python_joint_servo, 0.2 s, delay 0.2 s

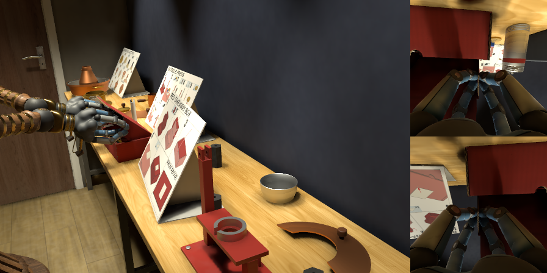R joints 86 27 -138 98 -60 -49 49, 650 -117 127, 96 1 -29, 21 68 70, 6, tips 0 -14 178, 11 0 178, 0 11 179, -13 -1 178. L joints 84 24 -138 97 -61 -55 49, 644 93 126, 95 5 -29, -25 66 -71, 4, tips 0 12 178, 13 0 178, 1 -12 179, -12 0 178. Torso joints 530. Base. Camera 347 -1494 566, 39 86 -34, 90 -44 -6
right.servo_j([1.507, 0.477, -2.409, 1.713, -1.047, -0.857, 0.858])
right.gripper.move(0.006)
right.move_thumb(0.000, -0.014, 0.178)
right.move_index(0.011, 0.000, 0.178)
right.move_middle(0.000, 0.011, 0.179)
right.move_ring(-0.013, -0.001, 0.178)
left.servo_j([1.466, 0.416, -2.401, 1.692, -1.057, -0.953, 0.854])
left.gripper.move(0.004)
left.move_thumb(0.000, 0.012, 0.178)
left.move_index(0.013, 0.000, 0.178)
left.move_middle(0.001, -0.012, 0.179)
left.move_ring(-0.012, 0.000, 0.178)
torso.move(0.530)
base.move(0.000, 0.000, 0.000)

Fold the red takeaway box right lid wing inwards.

right.servo_j([1.506, 0.478, -2.408, 1.713, -1.043, -0.856, 0.854])
right.gripper.move(0.000)
right.move_thumb(0.001, -0.008, 0.174)
right.move_index(-0.003, -0.001, 0.170)
right.move_middle(-0.001, -0.002, 0.171)
right.move_ring(-0.004, 0.003, 0.172)
left.servo_j([1.465, 0.419, -2.402, 1.691, -1.058, -0.951, 0.856])
left.gripper.move(0.009)
left.move_thumb(0.000, 0.015, 0.179)
left.move_index(0.016, 0.000, 0.178)
left.move_middle(0.001, -0.015, 0.179)
left.move_ring(-0.015, 0.000, 0.179)
